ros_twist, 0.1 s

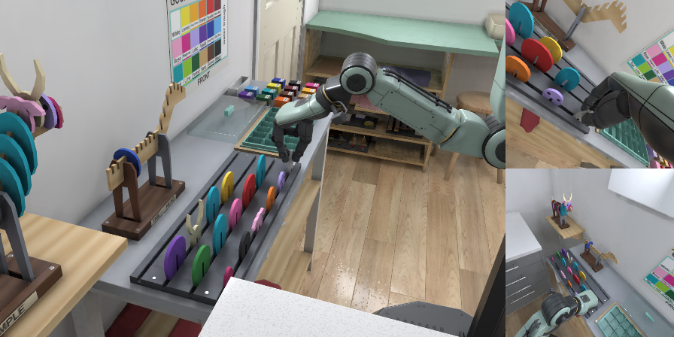R 494 1 46, 3 -14 -99, 99 -9 5, 2, tips 19 43 150, 32 65 151, 9 65 151, -13 49 79. Base. Camera 343 1002 580, 21 -84 -50, -97 -26 3

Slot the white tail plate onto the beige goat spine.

twist: {linear: {x: 0.000, y: 0.000, z: 0.008}, angular: {x: 0.00, y: 0.00, z: 0.00}}
gripper: {position: 0.000}
thumb: {thumb_x: 0.000, thumb_y: 0.040, thumb_z: -0.012}
index: {index_x: -0.004, index_y: -0.016, index_z: -0.002}
middle: {middle_x: -0.004, middle_y: -0.018, middle_z: -0.005}
ring: {ring_x: 0.000, ring_y: -0.001, ring_z: -0.028}
cmd_vel: {linear: {x: 0.000, y: 0.000}, angular: {z: 0.00}}
